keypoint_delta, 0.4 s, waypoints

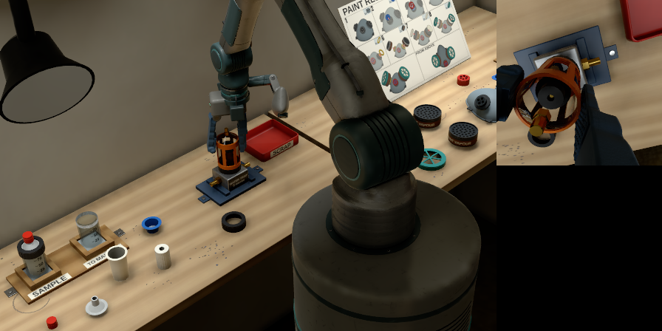R -90 1160 1639, 0 100 -1, 99 0 11, 57. Base. Camera 1279, -3 60 80, 100 6 0

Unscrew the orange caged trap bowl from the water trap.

R500499503493501488509500521 B500500500
